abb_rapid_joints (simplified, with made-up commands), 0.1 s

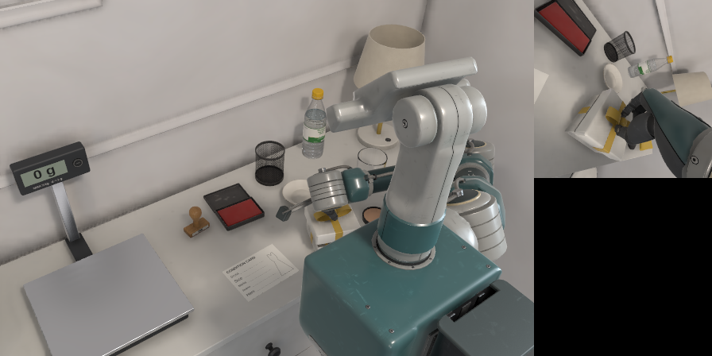R joints 56 55 -77 133 25 -115 78, 418 -235 97, -11 -40 -91, 94 -35 4, 3, tips 15 36 124, 15 62 125, 7 45 62, -10 43 56, -22 42 51. Torso joints 749. Camera -224 409 965, 62 -44 -65, -56 -83 2
MoveAbsJ [56.2,55.4,-76.9,133.1,25.2,-114.5,77.9], v10, fine, tool0;
g_MoveTo 3.0;
Set_thumb [14.8,35.5,124.0];
Set_index [15.4,61.8,124.9];
Set_middle [6.7,45.1,62.2];
Set_ring [-10.0,42.8,55.7];
Set_little [-22.0,42.1,51.1];
Set_torso [748.7];

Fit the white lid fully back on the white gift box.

MoveAbsJ [64.3,52.8,-89.7,132.7,24.8,-116.2,84.6], v600, fine, tool0;
g_MoveTo 0.0;
Set_thumb [16.2,44.7,121.2];
Set_index [17.4,52.6,122.9];
Set_middle [6.7,45.2,62.1];
Set_ring [-10.2,43.1,55.4];
Set_little [-21.5,41.7,51.0];
